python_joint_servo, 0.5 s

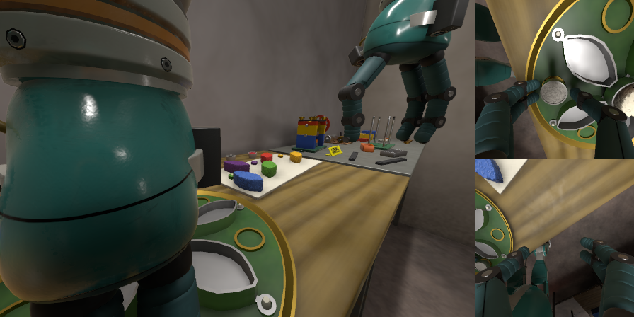R joints 101 101 -57 137 -69 90 -19, 348 -279 154, 1 0 -100, -14 -99 0, 79, tips 0 -49 146, 12 47 147, -12 48 147. L joints 117 36 -85 135 -93 80 134, 268 5 32, 1 0 -100, 99 17 1, 47, tips 0 32 145, 12 -31 147, -12 -32 147. Torso joints 391. Base. Camera 187 -25 168, 94 -26 -23, -26 -96 0
right.servo_j([1.770, 1.763, -0.998, 2.391, -1.208, 1.579, -0.337])
right.gripper.move(0.079)
right.move_thumb(0.000, -0.049, 0.146)
right.move_index(0.012, 0.047, 0.147)
right.move_middle(-0.012, 0.048, 0.147)
left.servo_j([2.048, 0.624, -1.480, 2.352, -1.623, 1.397, 2.345])
left.gripper.move(0.047)
left.move_thumb(0.000, 0.032, 0.145)
left.move_index(0.012, -0.031, 0.147)
left.move_middle(-0.012, -0.032, 0.147)
torso.move(0.391)
base.move(0.000, 0.000, 0.000)

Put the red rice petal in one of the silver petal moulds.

right.gripper.move(0.080)
right.move_index(0.012, 0.048, 0.147)
left.servo_j([2.140, 0.670, -1.349, 2.356, -1.439, 1.448, 2.319])
left.gripper.move(0.070)
left.move_thumb(0.000, 0.044, 0.145)
left.move_index(0.012, -0.043, 0.146)
left.move_middle(-0.012, -0.044, 0.147)
